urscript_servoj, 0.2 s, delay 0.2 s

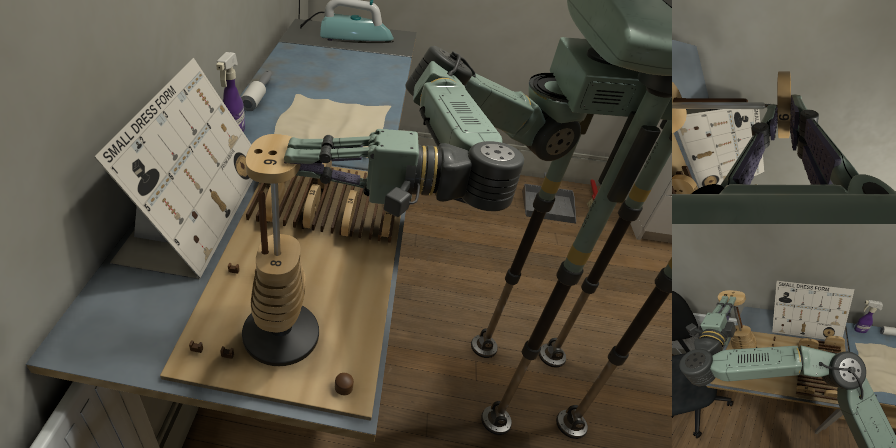R joints -22 118 -92 79 -153 101 -3, 718 507 383, 100 -1 -1, 1 0 100, 14. Torso joints 602. Base. Camera 643 1059 756, 3 -76 -65, -100 -8 4
servoj([-0.3797, 2.0566, -1.6081, 1.3733, -2.6643, 1.7677, -0.0567])
rq_move(224)
set_torso([0.602])
set_base([0.000, 0.000, 0.0000])

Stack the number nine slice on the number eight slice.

servoj([-0.3725, 2.0381, -1.6215, 1.4046, -2.6728, 1.7820, -0.0270])
rq_move(255)
